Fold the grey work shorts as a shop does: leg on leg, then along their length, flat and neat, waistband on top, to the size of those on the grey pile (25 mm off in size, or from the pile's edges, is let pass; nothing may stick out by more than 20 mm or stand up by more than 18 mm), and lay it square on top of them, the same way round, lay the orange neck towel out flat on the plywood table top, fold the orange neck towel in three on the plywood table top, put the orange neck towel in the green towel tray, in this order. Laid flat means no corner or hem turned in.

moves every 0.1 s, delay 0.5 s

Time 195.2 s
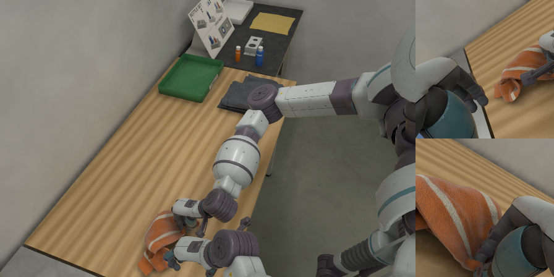C544 R480781422493600505419492559000t521545654i530565655m506563656e555709506 L490741363500600500593500464071t522487653i530396655m506396654e553682243

R511483503500495499500
R512484505500495499500
R512485505500496500500
R511488504500496500500
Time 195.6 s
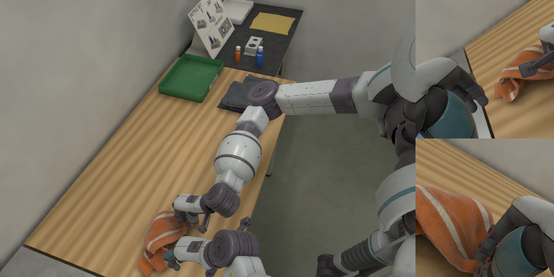C544 R482774422493600505418492557000t522545654i531565655m506564656e555707508 L490741363500600500593500464071t522487653i530396655m506396654e553682243

R510491503
R506495502
hold
hold
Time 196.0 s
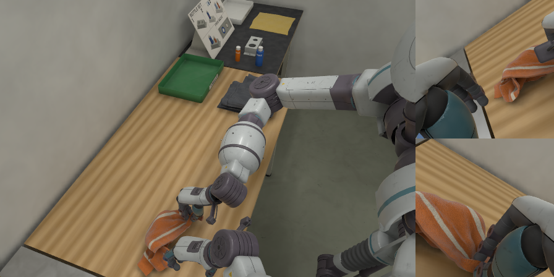C544 R487766424493600504414492551000t522545654i531565655m506563656e557702515 L490741363500600500593500464071t522487653i530396655m506396654e553682243

hold
hold
R500500500500499500500
hold
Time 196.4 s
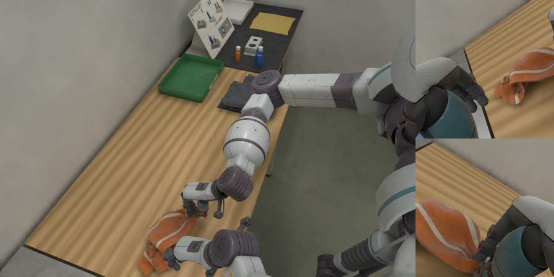C544 R490763425493600504413492549000t522545654i531565655m506563656e559701517 L490741363500600500593500464071t522487653i530396655m506396654e553682243

hold
hold
hold
R503498504500499500500e502494505
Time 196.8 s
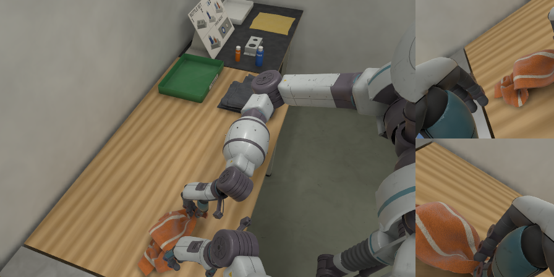C544 R490763425493600504413492549000t522545654i531565655m506563656e559701517 L490741363500600500593500464071t522487653i530396655m506396654e553682243

R506495509500498500500e505492511
R508492513500497500500e510490516
R511494515500496500500e513492519
R512491518500495500500e517489522
R515494520500494499500e520489524
R515494521500494500500e523488526
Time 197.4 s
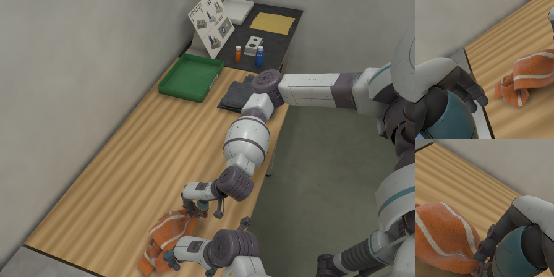C544 R490763425493600504412492548000t522545654i531565655m506563656e559700518 L490741363500600500593500464071t522487653i530396655m506396654e553682243

R517497522500494500500e525489526
R517500522500494500500e526491525
R517501522500495500500e527491523
R517503521500496499500e527492521
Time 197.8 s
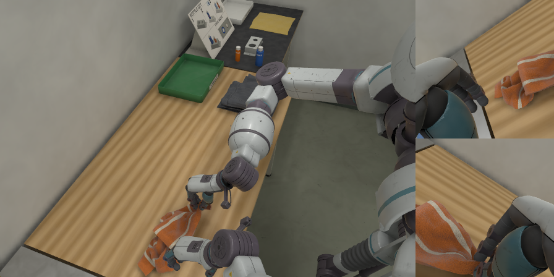C544 R494760431493600504410492543000t522545654i531565655m506563656e564696525 L490741363500600500593500464071t522487653i530396655m506396654e553682243

R516504520500497499500e526493519
R515506518500497500500e524495517
R513506517500498500500e522495515
R511505514500498500500e518496512
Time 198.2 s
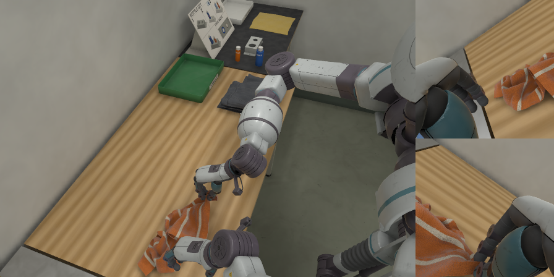C544 R501759441492600503406492534000t522545654i531565655m506563656e577691538 L490741363500600500593500464071t522487653i530396655m506396654e553682243

R509505510e515497510
R506505505
R501500503500499500500
hold
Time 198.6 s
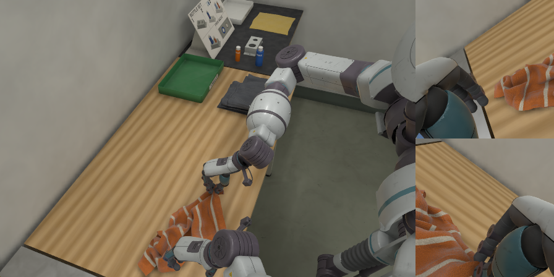C544 R507760448493600503405492530000t522545654i531565655m506563656e584689543 L490741363500600500593500464071t522487653i530396655m506396654e553682243

hold
R500500499
hold
hold
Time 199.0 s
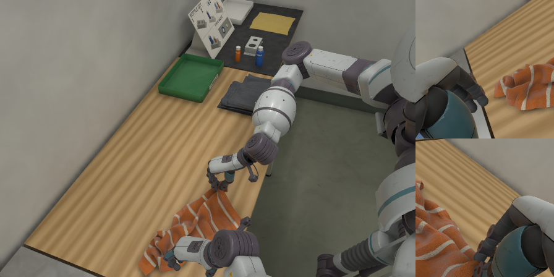C544 R511762453492600502404492528000t522545654i531565655m506563656e590688547 L490740363500600500593500464071t522487653i530396655m506396654e553682243

R498501504500499500500
R496501509500498500500
R494502514500496500500
R492502517500495500500
R491503520500494500500
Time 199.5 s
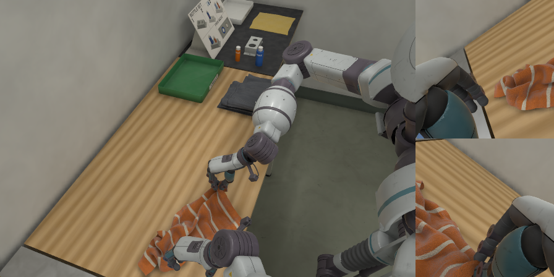C544 R511762453493600502404492527000t522545654i531565655m506563656e591688547 L490741363500600500593500464071t522487653i530396655m506396654e553682243

R490502522500493500500
R489503525500493500500e517485511
R488503527500492500500e516484510
R487503528500492500500e516486510
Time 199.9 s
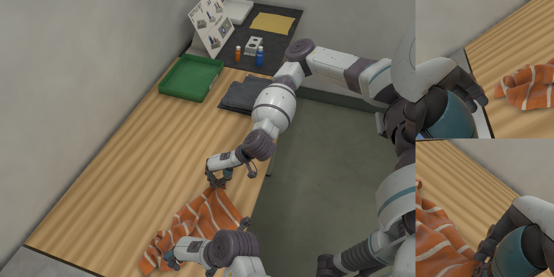C544 R509763457493600502403492523000t522545654i531565655m506563656e593686549 L490741363500600500593500464071t522487653i530396655m506396654e553682243

R487504528499492500500e516488509
R487504528499492501500e515488508
R487502528500492501500
R488503526500492500500
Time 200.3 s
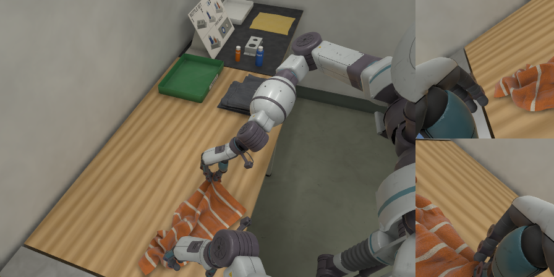C544 R504764467493600502401493512000t523546654i531565655m506563656e601680553 L490740363500600500593500464071t522487653i530396655m506396654e553682243

R489503524500492500500
R490503521500494500500
R492503518500495500500
R493501515500496500500
